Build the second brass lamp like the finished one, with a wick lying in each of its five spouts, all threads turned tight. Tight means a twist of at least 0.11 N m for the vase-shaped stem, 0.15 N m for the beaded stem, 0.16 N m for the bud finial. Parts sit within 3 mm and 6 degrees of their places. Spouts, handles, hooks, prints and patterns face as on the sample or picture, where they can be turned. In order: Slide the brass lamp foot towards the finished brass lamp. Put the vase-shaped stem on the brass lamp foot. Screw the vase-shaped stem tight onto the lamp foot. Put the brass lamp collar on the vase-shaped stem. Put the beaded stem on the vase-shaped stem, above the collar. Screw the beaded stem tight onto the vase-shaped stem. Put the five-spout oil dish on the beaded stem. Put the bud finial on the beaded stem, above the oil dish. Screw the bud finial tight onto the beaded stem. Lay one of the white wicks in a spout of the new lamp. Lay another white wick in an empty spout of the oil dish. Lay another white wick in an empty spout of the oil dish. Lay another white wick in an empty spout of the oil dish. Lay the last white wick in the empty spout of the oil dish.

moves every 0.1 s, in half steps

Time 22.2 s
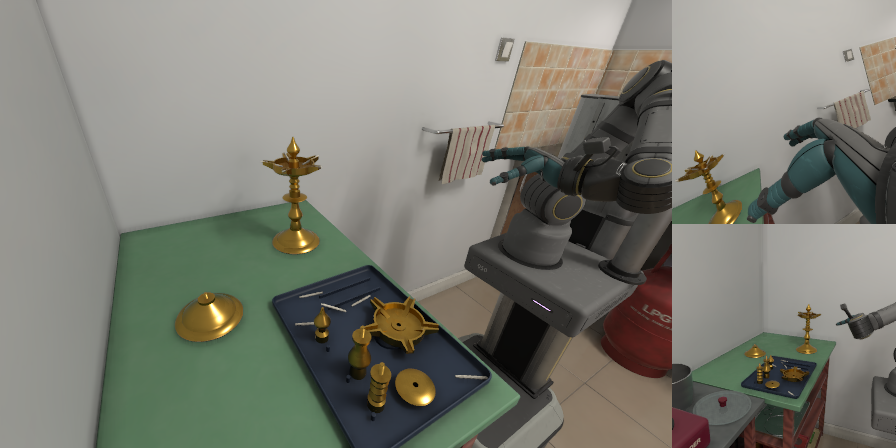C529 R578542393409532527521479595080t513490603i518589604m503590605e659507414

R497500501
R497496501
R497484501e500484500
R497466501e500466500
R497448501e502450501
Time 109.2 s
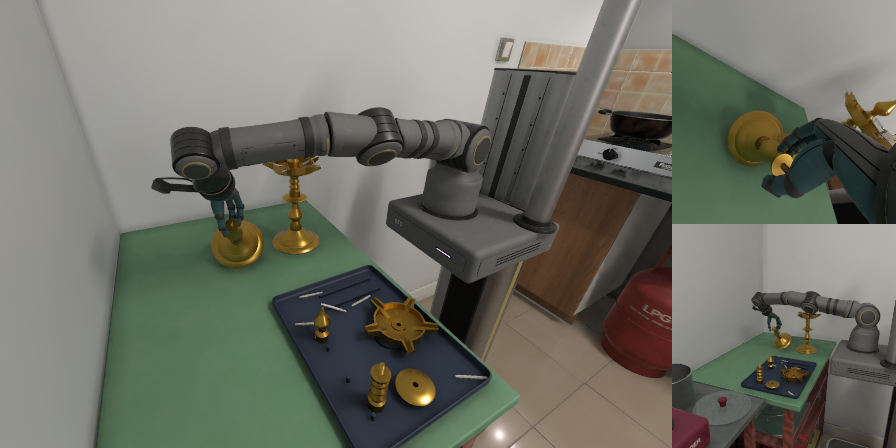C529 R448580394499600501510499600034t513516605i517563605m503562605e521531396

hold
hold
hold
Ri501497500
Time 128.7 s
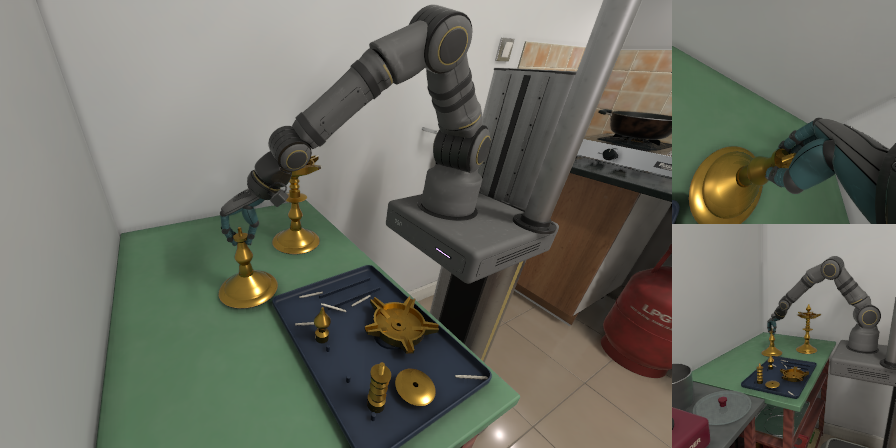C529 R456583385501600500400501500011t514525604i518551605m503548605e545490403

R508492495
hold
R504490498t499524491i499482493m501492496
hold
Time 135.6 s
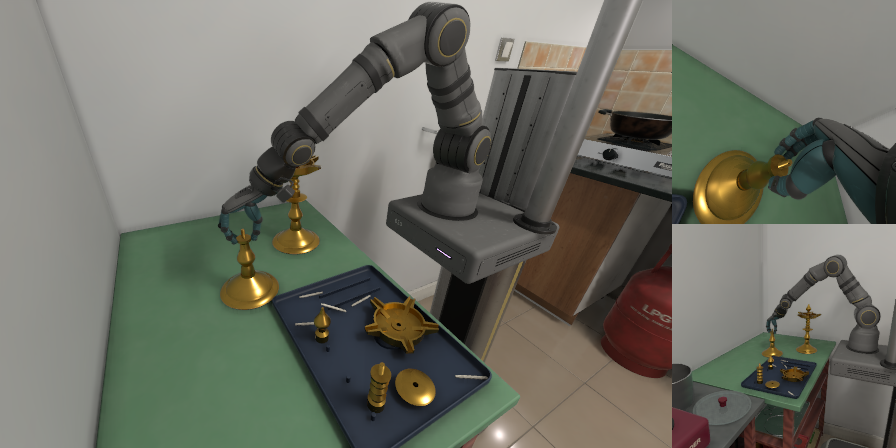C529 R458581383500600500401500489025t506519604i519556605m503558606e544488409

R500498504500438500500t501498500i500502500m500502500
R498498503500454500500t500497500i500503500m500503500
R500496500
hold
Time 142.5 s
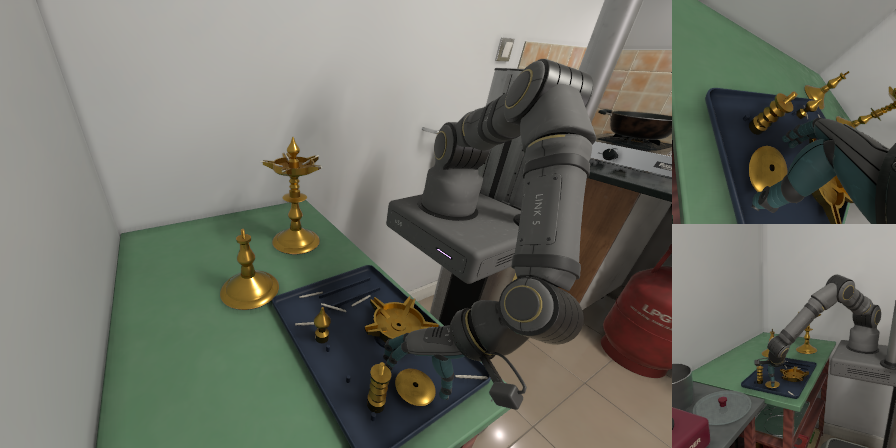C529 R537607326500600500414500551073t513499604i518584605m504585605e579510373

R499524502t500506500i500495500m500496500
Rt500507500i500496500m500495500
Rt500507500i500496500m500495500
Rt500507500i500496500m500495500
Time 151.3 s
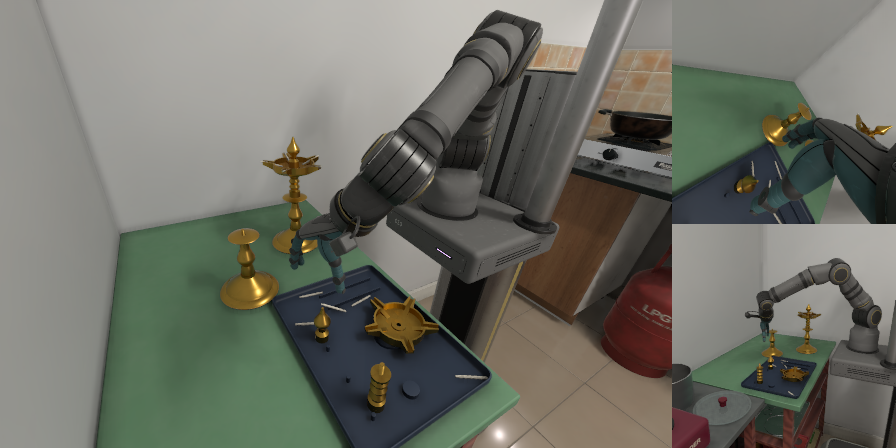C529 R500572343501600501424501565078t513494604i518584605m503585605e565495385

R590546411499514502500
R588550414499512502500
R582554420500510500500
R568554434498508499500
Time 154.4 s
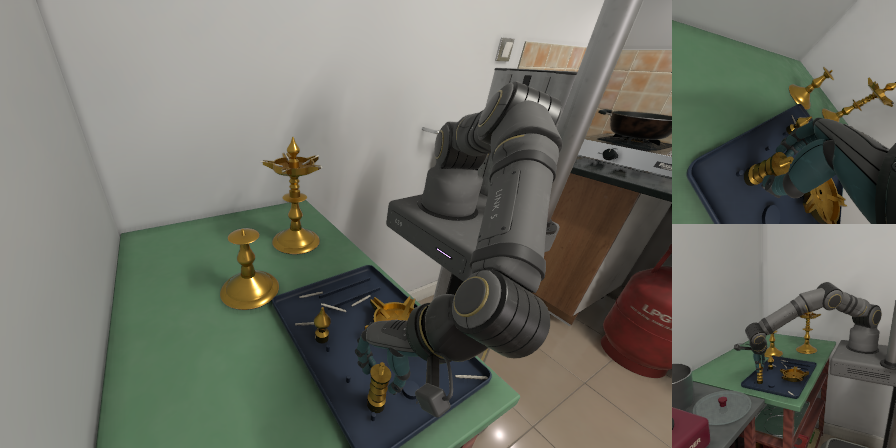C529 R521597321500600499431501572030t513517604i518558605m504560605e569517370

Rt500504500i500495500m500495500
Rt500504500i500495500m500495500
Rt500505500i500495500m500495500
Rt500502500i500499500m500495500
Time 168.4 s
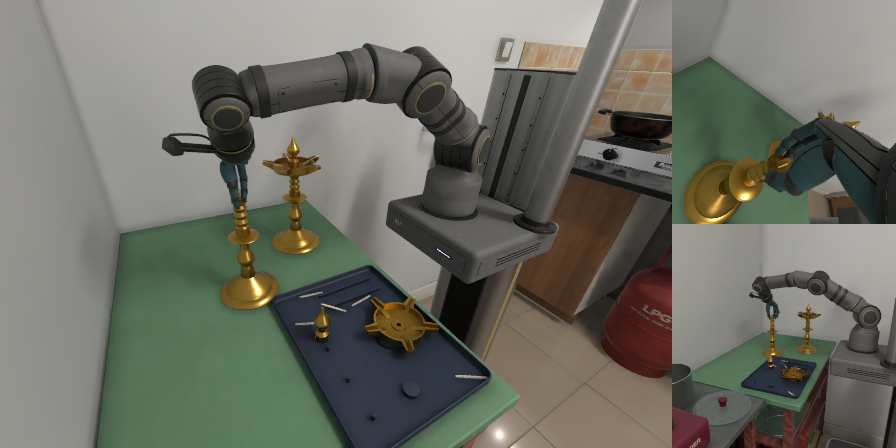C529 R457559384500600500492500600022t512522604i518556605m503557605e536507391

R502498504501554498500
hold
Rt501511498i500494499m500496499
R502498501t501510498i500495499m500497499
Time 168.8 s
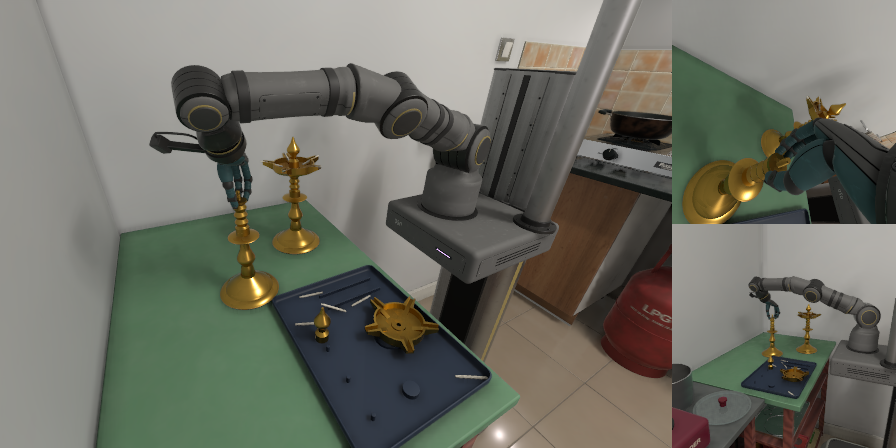C529 R457559384500600500507500600022t513521605i518556605m504556605e529516393

Rt501511497
Rt500506499i499497499m500498499
Rt499500500i499500500m501500500
R499498502499480502500t500499500i500501500m500501500
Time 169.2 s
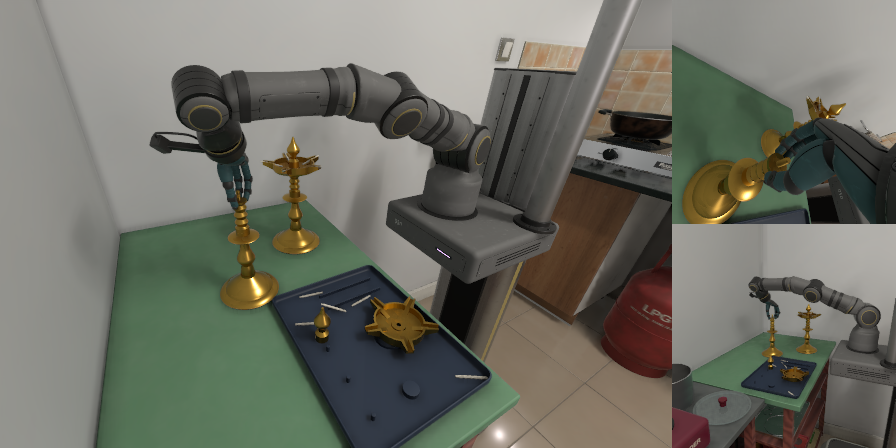C529 R458559384500600500507500600024t513520605i518557605m504557605e528516393

R502498501499448502500t500498500i500501500m500502500
R503498499500412500500t500498500i500502500m500502500
R504498498500386500500t500497500i500503500m500503500
R501500498500372500500
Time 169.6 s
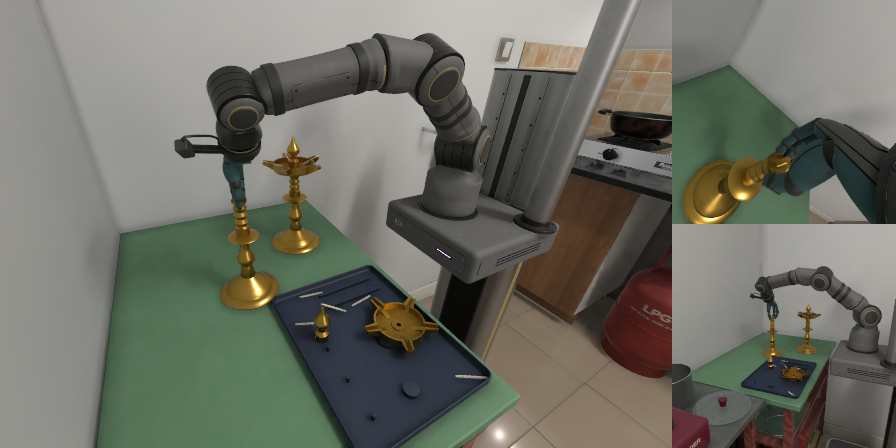C529 R458559384500600500458500591029t513518605i518560605m504560605e540502392

R501498498500366500500
R500498500500364500500
R500498500500362500500t500501500
R499498502498368499500
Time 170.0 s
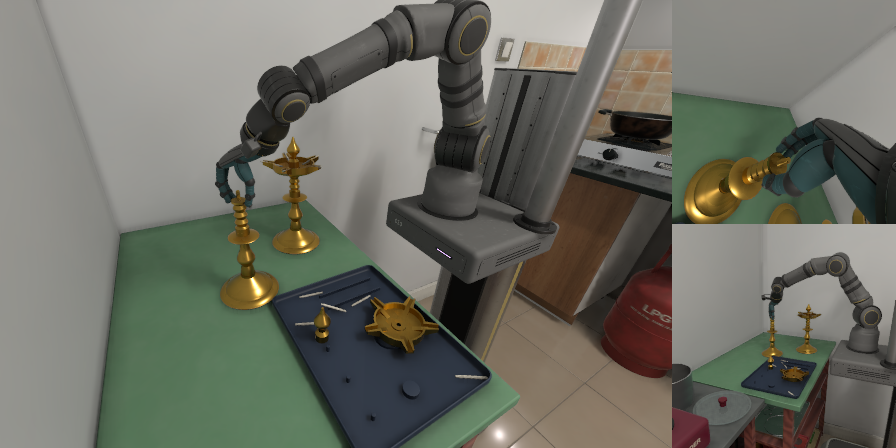C529 R458559384501600500406501533031t513517605i518561605m504561605e551487403

R499498502498376499500
R498496503499386502500
R496496502499390502500
R496496502499390502500
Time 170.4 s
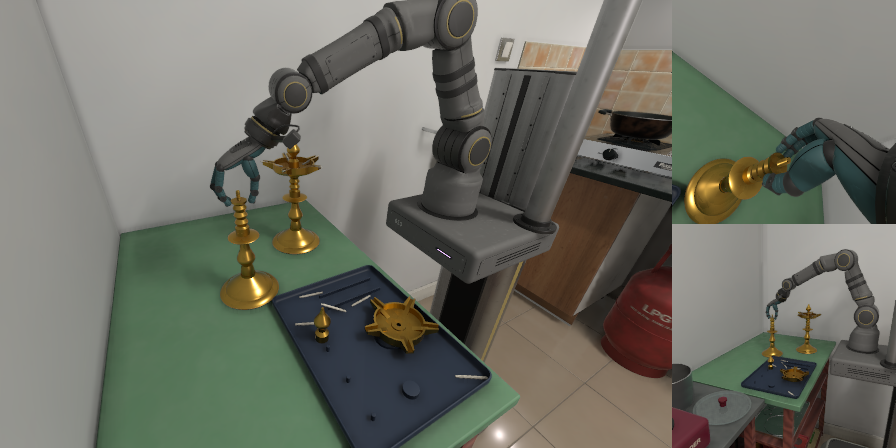C529 R458559384501600501406501466030t513518605i518561605m504561605e551482418

R496498502498384499500
R497498501497376498500
R499498502494368498500
R499498502494364498500
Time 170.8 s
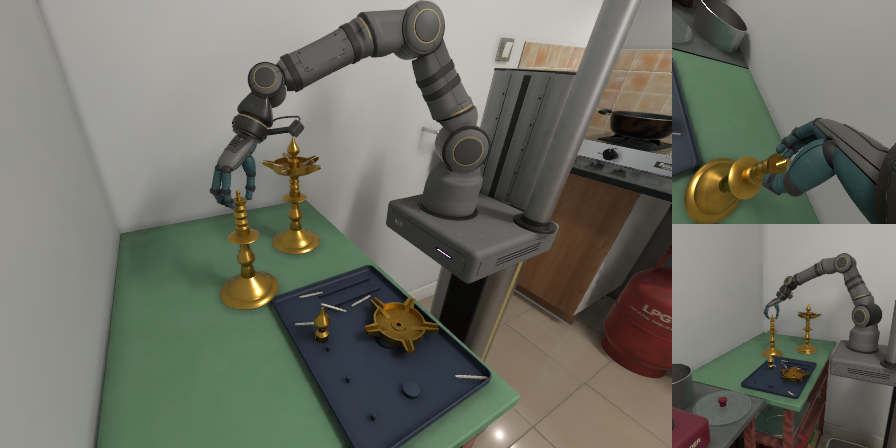C529 R458559384500600502452502412030t513518605i518561605m504561605e541486430

R500500504494362498500
R498502503497364498500
R500502504498372499500
R499502502499388497500
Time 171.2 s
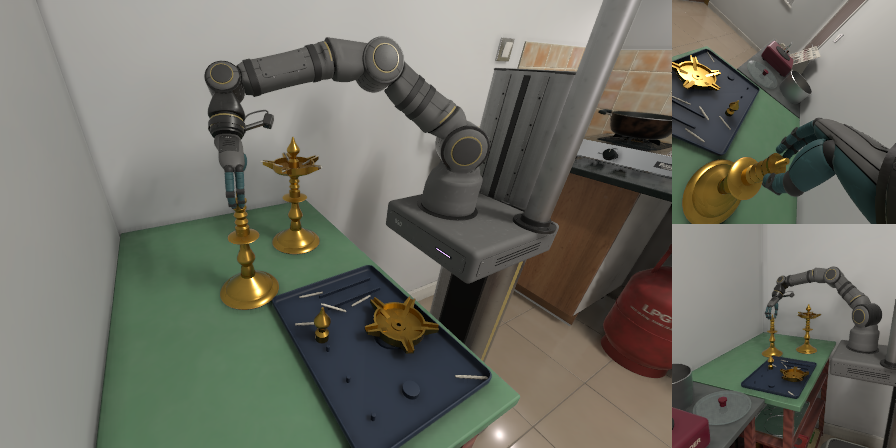C529 R458559384499600500520500402030t513518605i518561605m504561605e524502433

R502502501501424498500
R502502501501460498500
hold
hold
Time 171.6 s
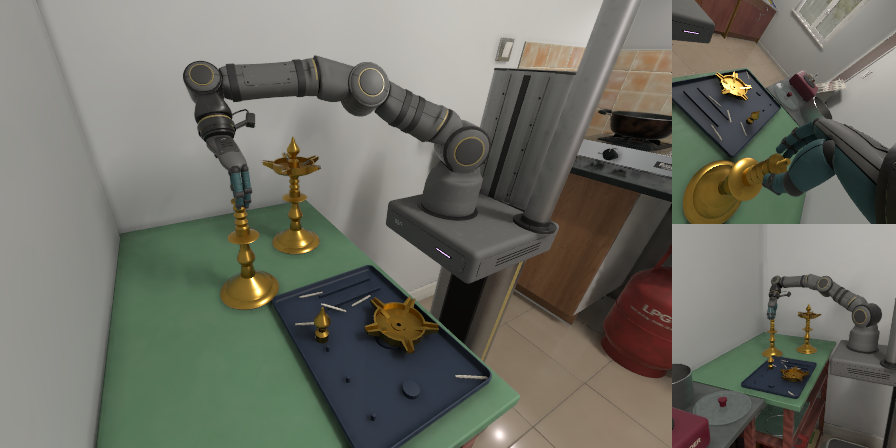C529 R458559384500600500552500415030t513518605i518561605m504561605e517513427

hold
R499500502500502500500t500503500i500498500m500498500
Rt500506500i500495500m500495500
R499500502500504500500i500495500m500495500
Rt500501500i500495500m500495500
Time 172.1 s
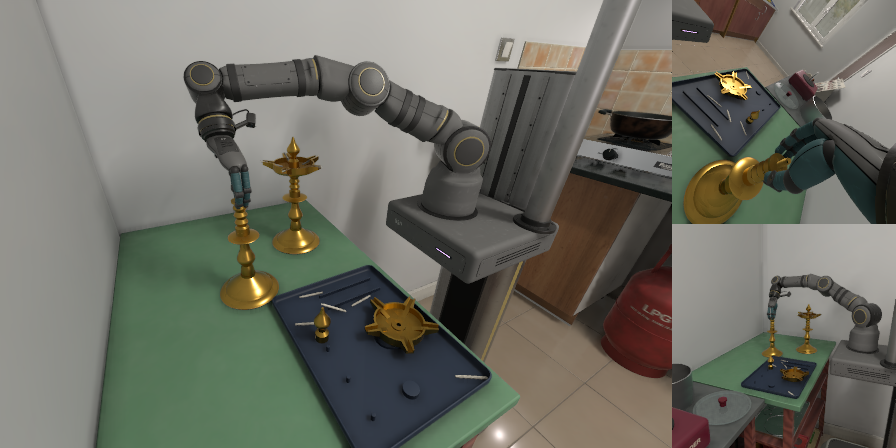C529 R458559385500600500551500414024t513521605i518557606m504558606e517513427

Rt500503499i500498499m500499499
R500500500500508500500t500509498i499496499m500498499
R500500500500534500500t501514496i499494498m500497498
R500498500500566500500t501514496i499493498m500496498
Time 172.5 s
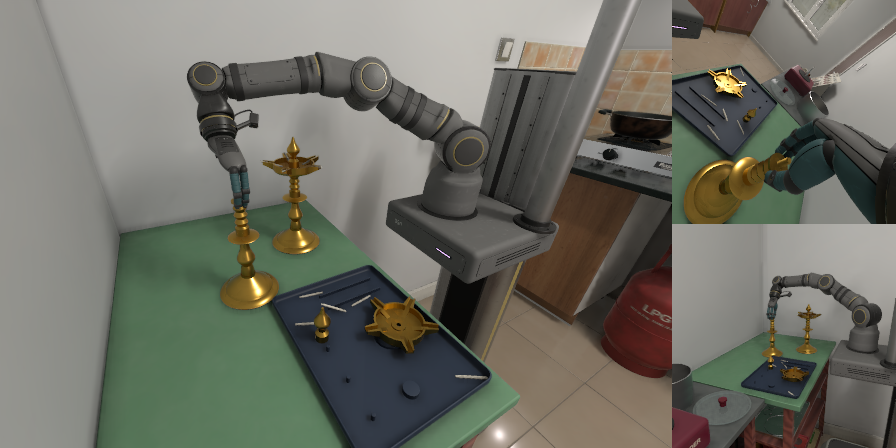C529 R458560385500600500542500409022t513522605i518556605m504557605e518511428

R500498500500598500500t501511497i500494498m500496499
R500498500500620500500t500509498i500495499m500497499
R500498500500632500500
R498498499499636502500t500510498i499494499m500496499
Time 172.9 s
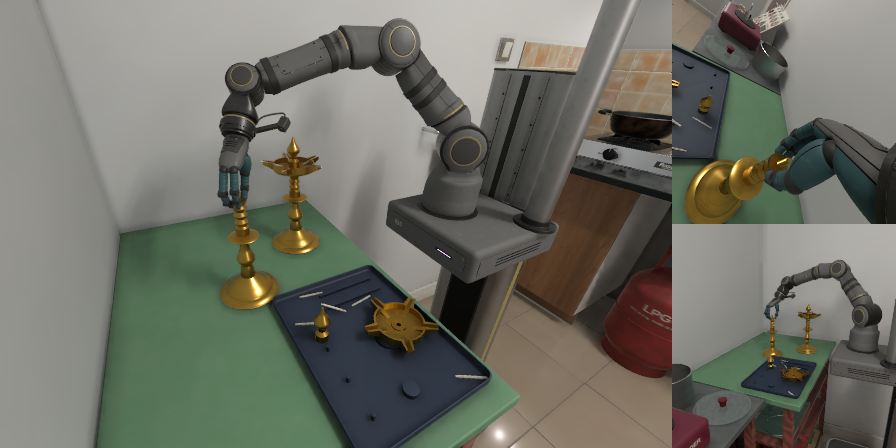C529 R458559384501600500474501403023t513522604i518557605m504558605e531494434

R497498501499636502500t501511497i499493498
R497498501502634501500t501512497i499492498m500495499
R497496501500626500500
R496494500500618500500
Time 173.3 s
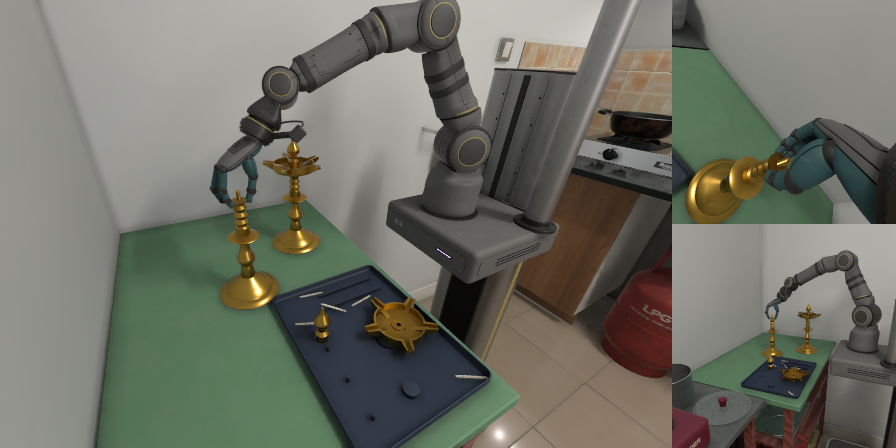C529 R458560384501600501414501449022t513522604i518557605m503558605e546483425

R496494500499612502500
R497496501499614502500
R496496502501620503500
R496496502501628503500
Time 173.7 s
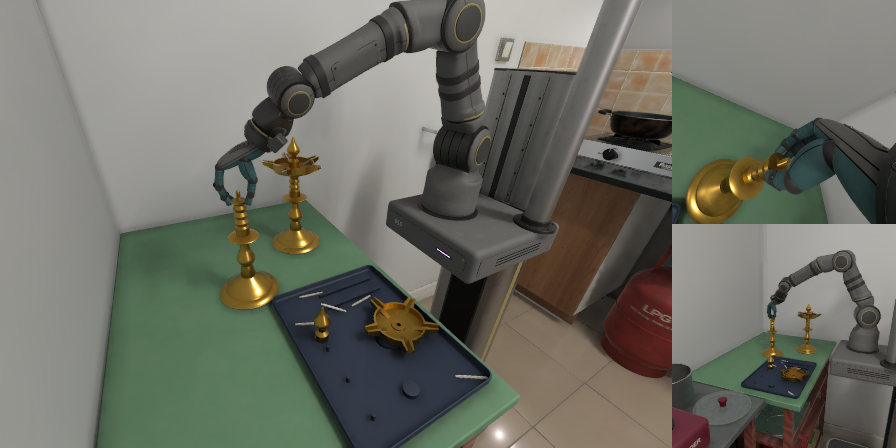C529 R458560384501600499401501513022t513522604i518557605m503557605e552483412

R498496503502634501500
R499496502502638501500
R501498503502638501500
R501500503502638501500
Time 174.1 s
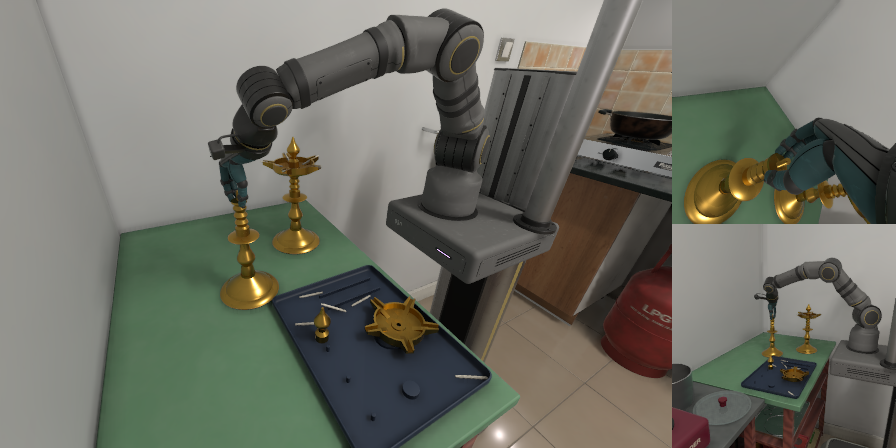C529 R457559384500600500433501574022t514522605i518556605m503557606e547493397

R502500504500630500500
R501498503500620500500
R502498504500592500500t499513497
R502498504501554498500
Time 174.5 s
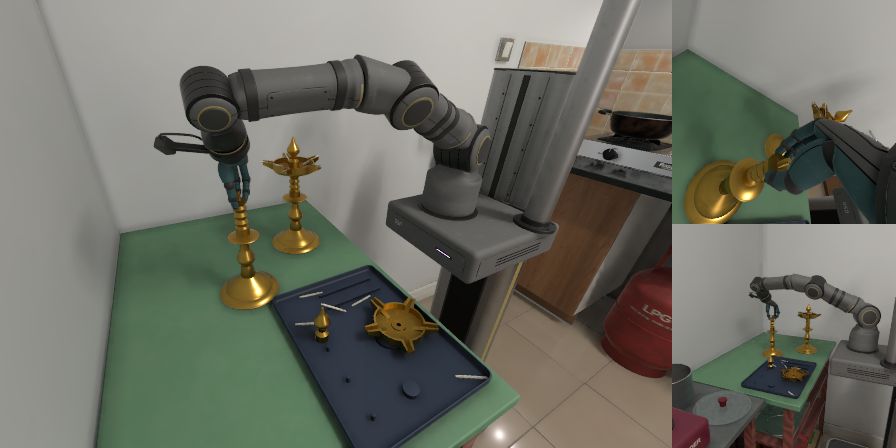C529 R457560384499600500502500600022t513522605i517556605m503557606e532512392

R503498502
hold
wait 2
Rt500507498i500496499m500498499
R502498501498492499500t500501500i499500500m500499500
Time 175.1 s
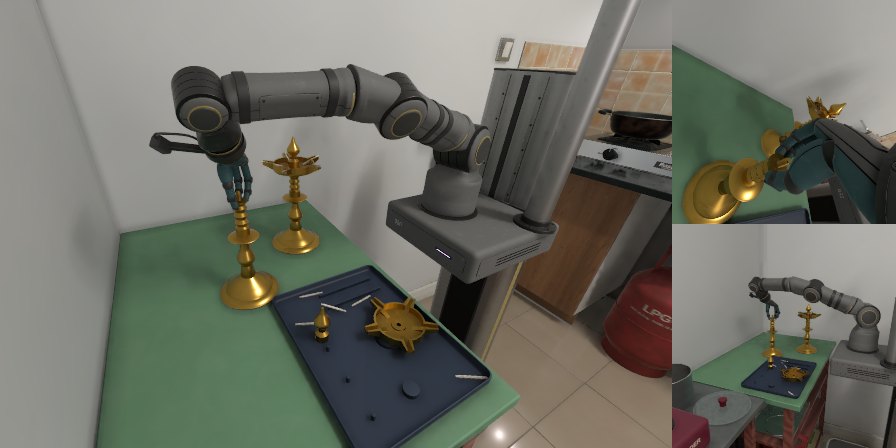C529 R457560384500600500508500600022t513521605i518556605m503557605e528517393

R502498501498464499500t500499500i500501500m500501500
R503498499500430500500t500499500i500502500m500502500
R504498498499396502500t500498500i500502500m500503500
R504498498500376500500t499497500i500503500m500503500
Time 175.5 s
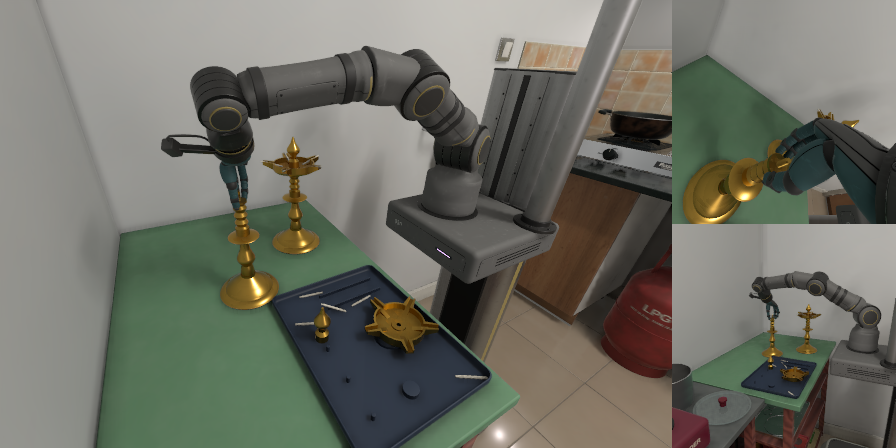C529 R457560384500600500477500597027t514519605i518558605m503559605e538505391

R504498498500364500500t499497500i500503500m500503500
R503498499500360500500i500502500
R501498498500360500500t500499500
R501498498498364499500t500501500
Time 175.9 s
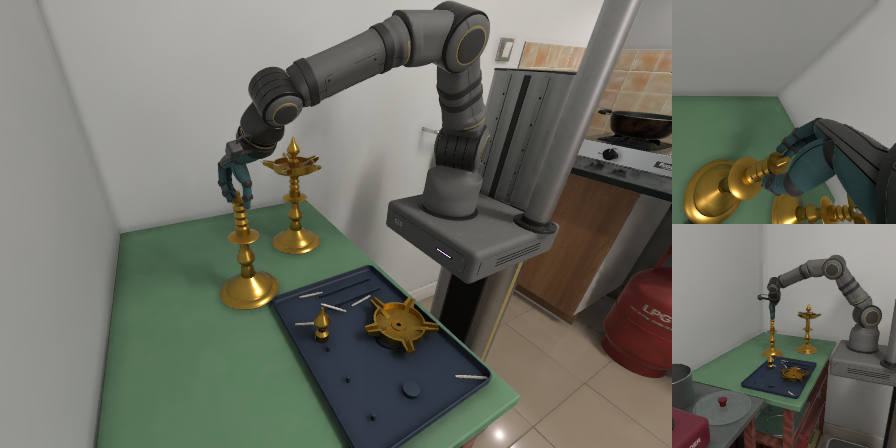C529 R458560384501600500420500560032t513517605i517561605m503561605e551488401

R501496498498372499500
R500496500497380501500
R499494502499388502500
R496496502499392502500
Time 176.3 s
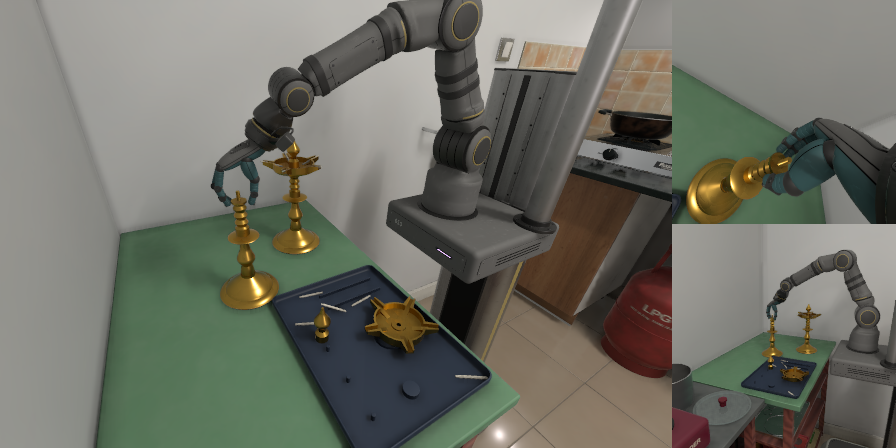C529 R458560384501600501402501481031t513517605i517561605m503562605e551482416

R496496502499388502500
R497498501497380501500
R499498502496370500500
R500496500495364497500
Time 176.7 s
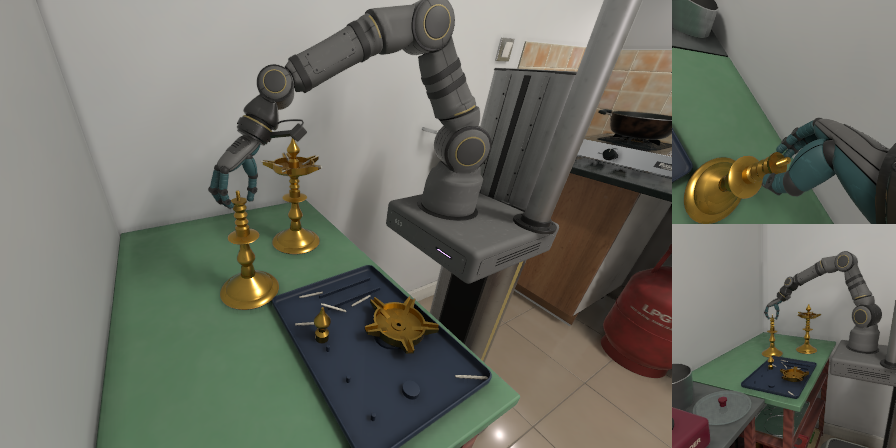C529 R458559384500600502436501424031t513518605i517561605m503562605e542485429

R499498502495362497500
R501500503497362498500
R501502503497368498500
R501502503498378499500
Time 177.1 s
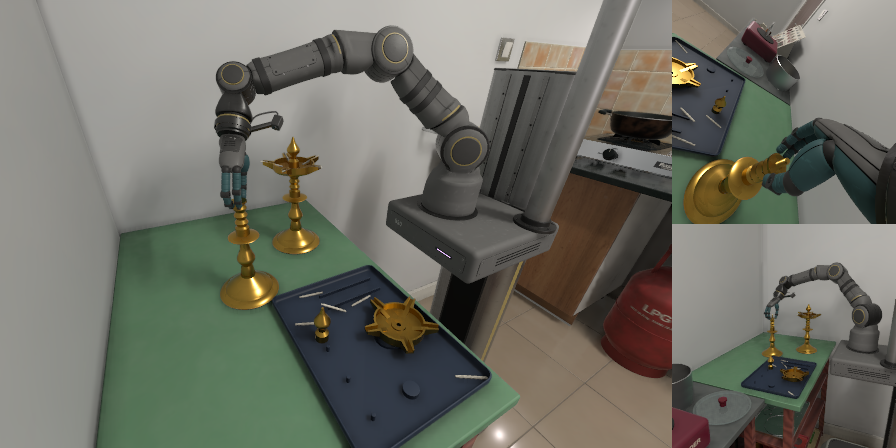C529 R458559384500600500511500401031t513518605i517561605m503562605e526499433

R499502502498404499500
R502502501500442500500
R502500501
hold
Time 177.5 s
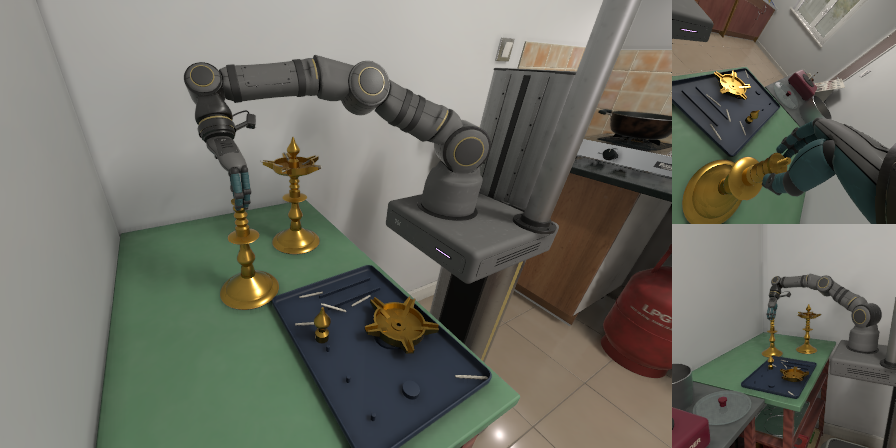C529 R458560384500600500552500414031t513518605i517561605m503562605e517513427

hold
hold
Rt500507500i500495500m500495500
R500498500500502500500
Ri500494500m500494500
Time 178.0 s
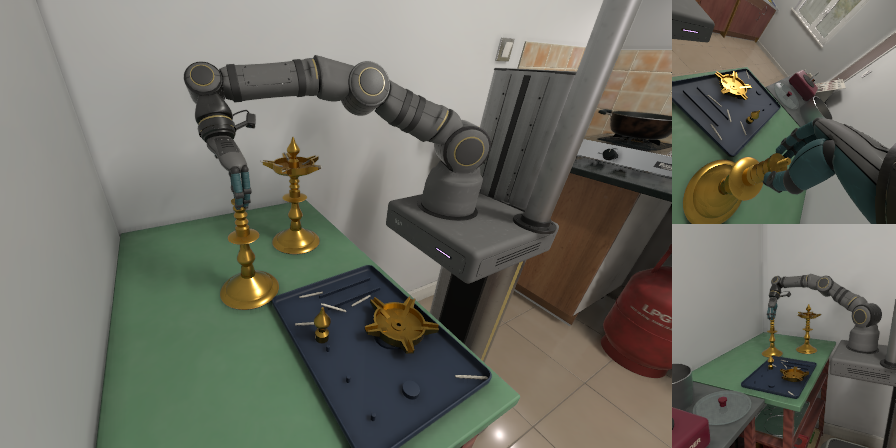C529 R458560385500600500551500414025t513521605i517558606m503558606e517513427

R500498500500504500500t500500499i500499500m500494500
Rt500506498i500497499m500498499
R500500500500508500500t500512497i500494498m500498498
R499500502500532500500
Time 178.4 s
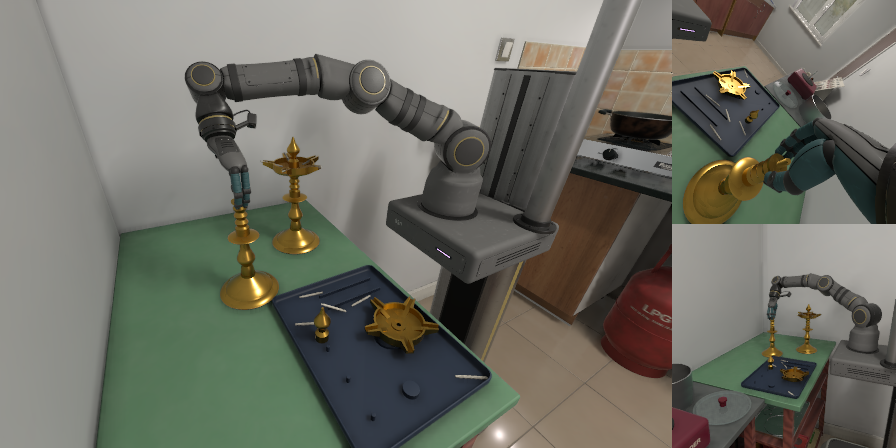C529 R458560384500600500550500413023t513521605i518556605m503557605e518512428

R500500500500564500500
R502498501500600500500
R500498500500620500500t501511498
R500498500500632500500t501511497
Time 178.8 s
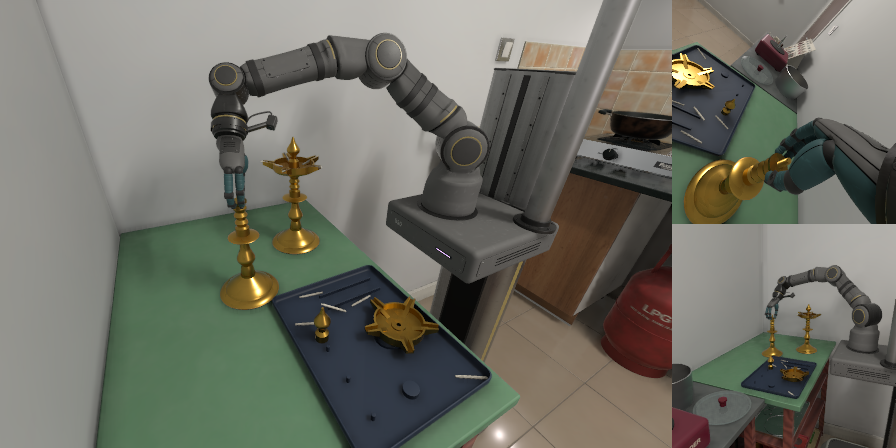C529 R458560384500600500513500401023t512522605i518556605m503557605e527498434

R498498499500636500500t502512497i499493498m501496499
R498498499500636500500t502513497i499492498
R497498501500634500500
R497496501499626502500m500495499
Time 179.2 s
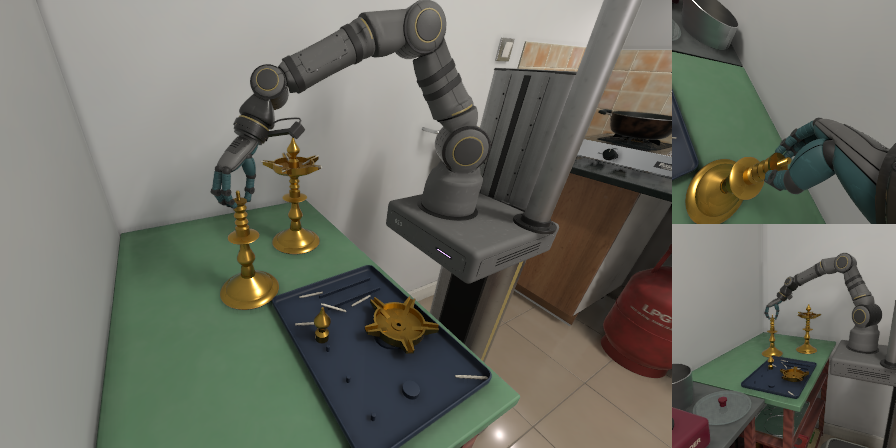C529 R458560384501600501431501427022t513523605i518557605m504558605e543485428

R496496500499618502500
R496496500499612502500
R496496500500612500500
R497496501502618501500
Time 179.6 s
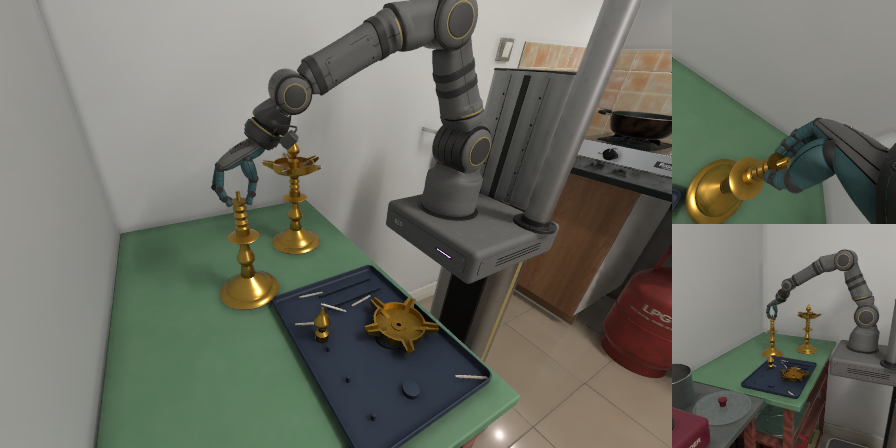C529 R458560384501600499401501486022t514522605i518557605m503557605e551482416

R497496501502628501500
R499496502503636502500
R499498502502638501500
R501498503502638501500
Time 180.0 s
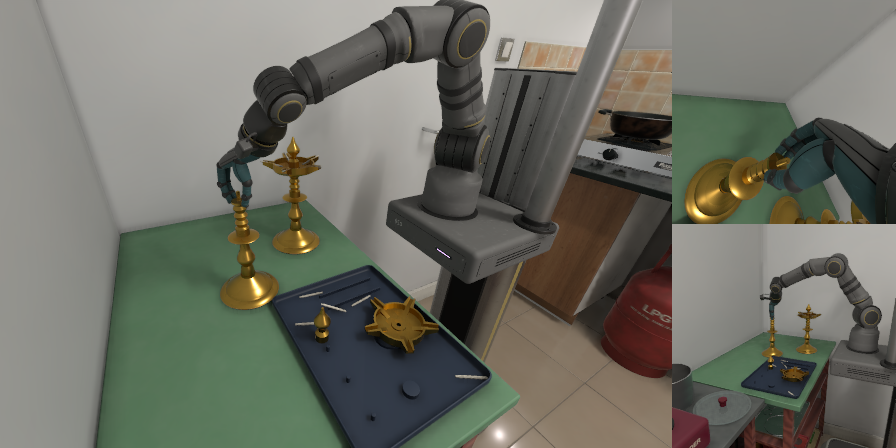C529 R458560384501600500419501559022t514522605i518557605m503557606e550489400

R501500503501638503500
R502500504502632501500
R501500503500620500500
R501500503501592498500
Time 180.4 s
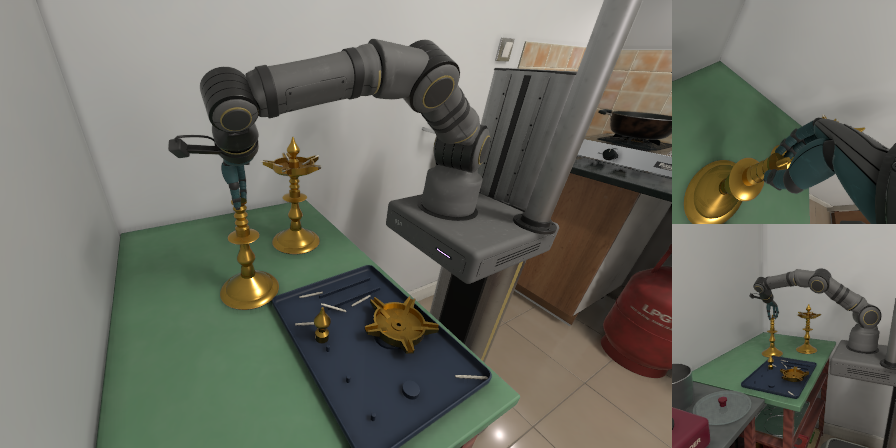C529 R457560384499600500475500597022t514522605i518557605m503557605e536507391

hold
R503498502498522499500t500513496
R503498502498504499500
hold
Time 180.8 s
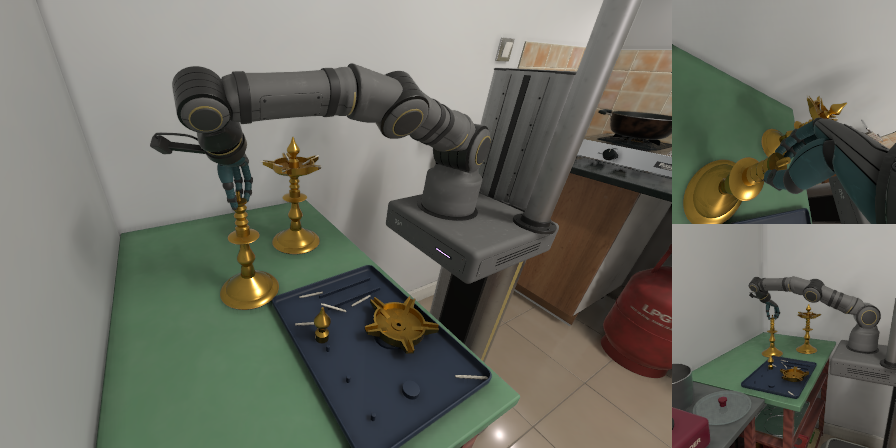C529 R458560384500600500508500600022t514522605i518557605m503557605e529516392

hold
Rt499507498i500496499m500498499
R502498501500492500500t500500501i500501500m500501500
R502498501500464500500t500499500
R501498498500432500500t500499500i500502500m500502500
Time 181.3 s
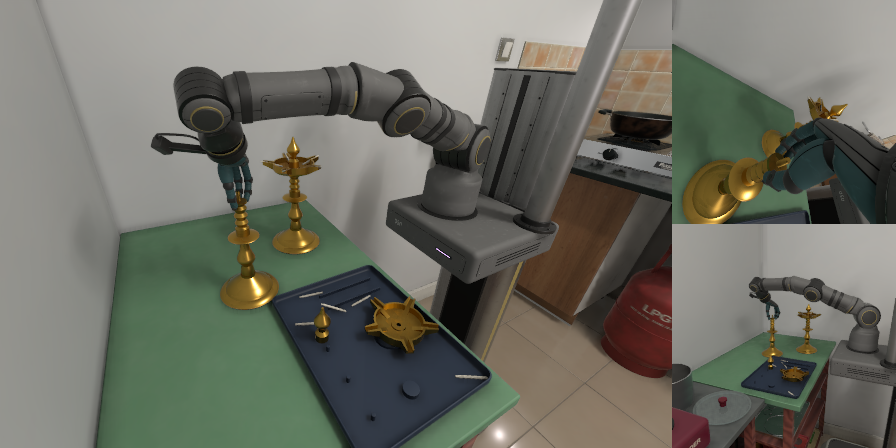C529 R457560384500600500503500600025t514520605i518558605m503557605e530514392

R503498499500398500500t500498499i500502500m500503500
R503498499500376500500t499498500i500503500m500503500e594380531
R503498499500364500500t499497500i500503500m500503500
R501498498498360499500i500502500
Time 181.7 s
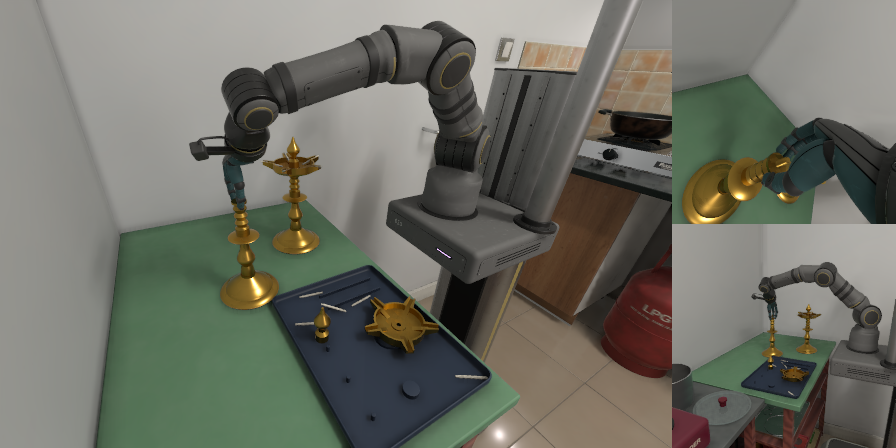C529 R458560384500600500442500581030t514518605i518561605m503561605e545495395

R501498498498362499500t499499500
R500496500497364501500
R500496500499372502500
R500496500499380502500t499501500
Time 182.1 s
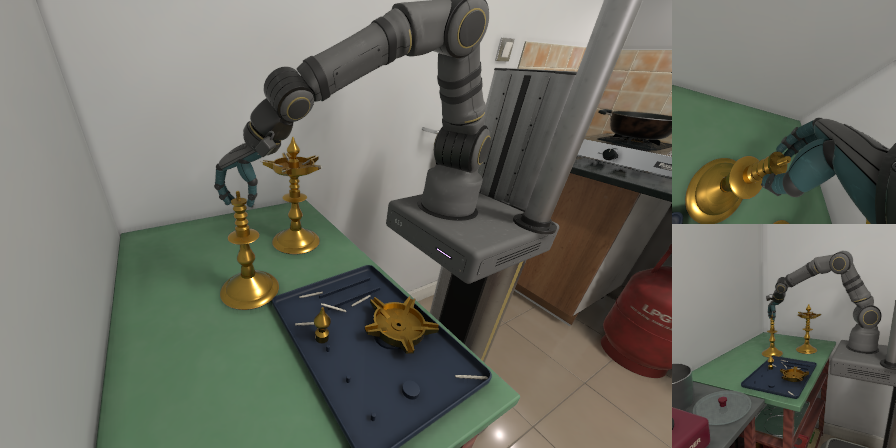C529 R458560384501600500401501515032t513517605i518562605m503562605e552484410

R497496501499388502500
R496496502499392502500
R496496502497390501500
R497496501498380499500
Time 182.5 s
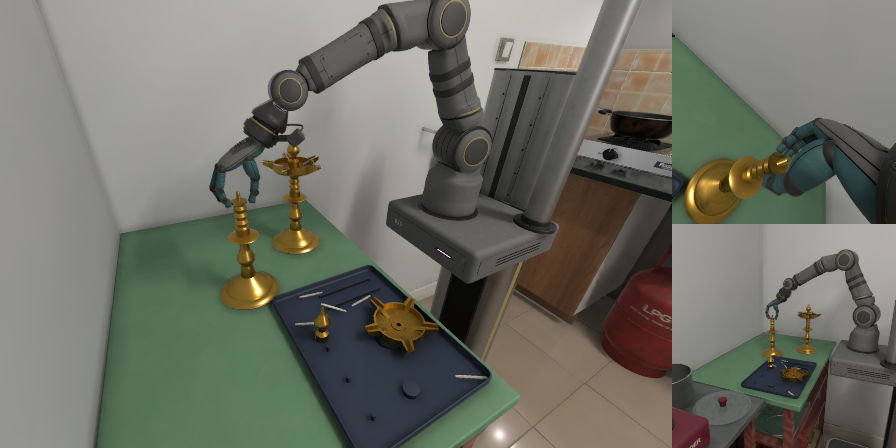C529 R458560384500600501409501459031t513518605i518562605m503562605e548483423

R497496501497370498500
R497496501496364500500
R499498502494362498500
R501500503497362498500
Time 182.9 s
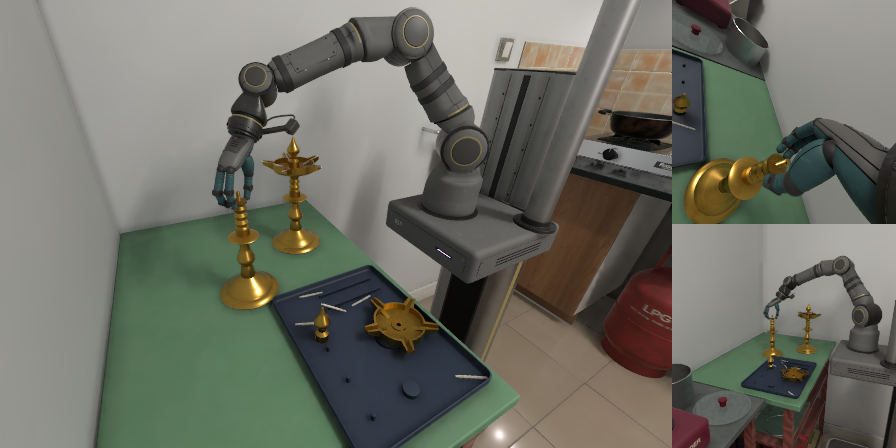C529 R458559384500600502461501408031t513518605i518562605m503562605e535491433

R500502504497368498500
R498502503498380499500
R499502502498404499500
R502502501501442498500
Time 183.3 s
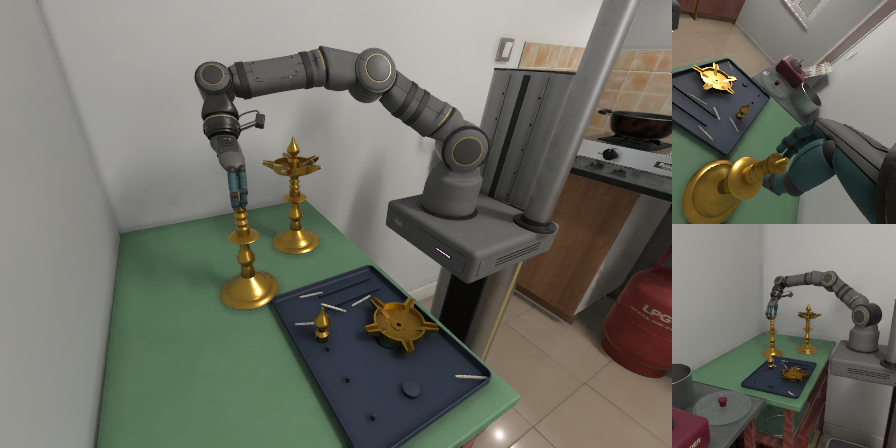C529 R458559384500600499536500407031t513518605i518562605m503562605e519509430

hold
hold
R500498500500500500500
hold
hold
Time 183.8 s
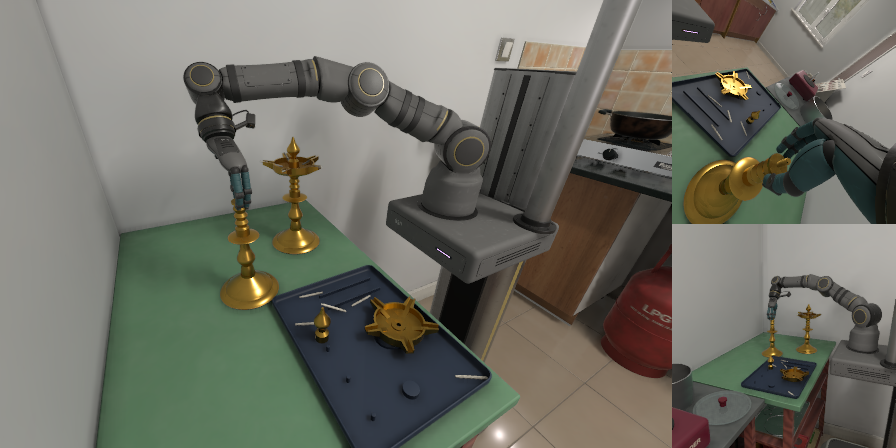C529 R458560385500600500552500414031t513518605i518562605m503562605e517514427

R500500500
Rt500506500i500495500m500495500
R502500501500502500500
Rt500506500i500495500m500495500
R500498500500502500500t500500499i500494500m500495500
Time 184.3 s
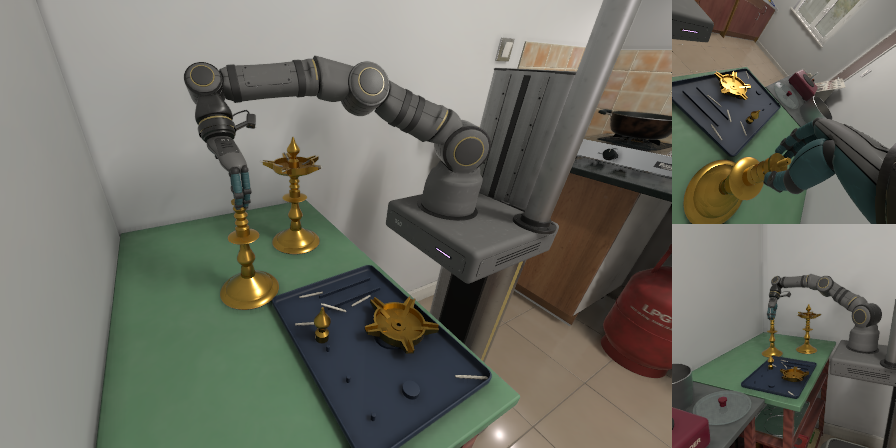C529 R458560385500600500551500414025t512520605i518558606m503558605e517513428

R500498500500502500500t501504499i500498500m500499500
Rt501509498i500497499m500498499
R499500502500516500500t501511498
R500500500500546500500i500496499m500497499
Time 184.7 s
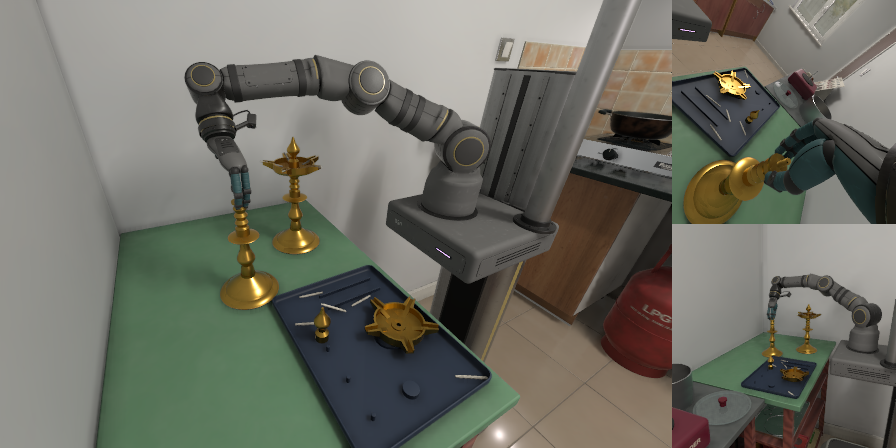C529 R458560385500600500550500413023t513521605i518556606m503557606e517512428

R500500500500580500500
R502498501500610500500i499495499
R500498500500626500500
R500498500500634500500
